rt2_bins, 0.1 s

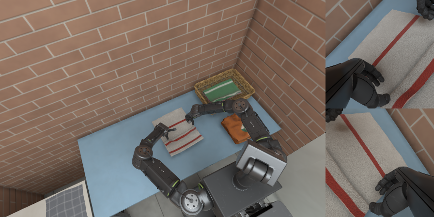R 570 -89 51, -35 -11 -93, 89 29 -36, 24, tips 13 21 104, 18 58 105, 3 58 105, -11 58 102, -23 60 92. L 550 122 52, -38 -4 -93, -92 15 37, 25, tips 13 -21 104, 18 -58 105, 3 -58 105, -10 -58 102, -23 -60 91. Base. Camera 31 290 1328, 50 -16 -85, -41 -91 -7

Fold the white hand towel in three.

0 128 128 128 129 127 128 177 128 128 128 128 128 128 128 128 128 128 128 128 128 128 128 128 128 128 128 126 128 176 128 128 128 128 128 128 128 128 128 128 128 128 128 128 128 128 128 128
